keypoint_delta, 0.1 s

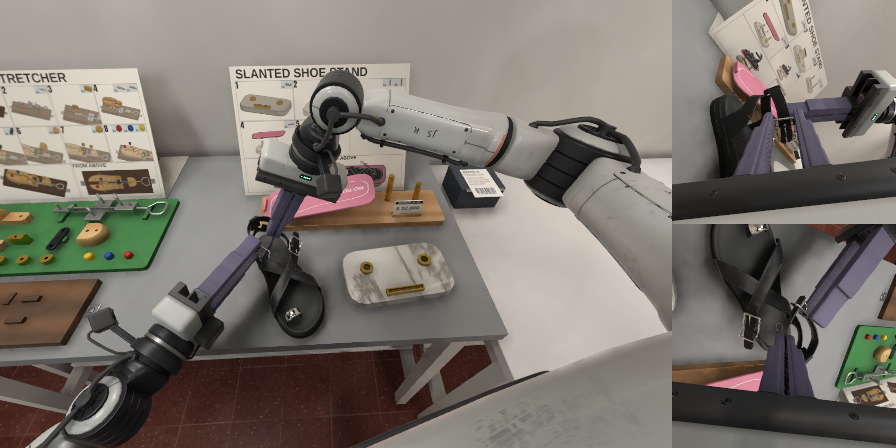R -113 384 334, -45 89 -2, -89 -45 -9, 2. L -147 383 286, 43 3 90, 26 -96 -9, 28. Head -18 48. Camera 492, 0 74 67, 100 0 0

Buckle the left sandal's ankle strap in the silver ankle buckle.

R500502510498498487506502484 L525500499465509515469491510
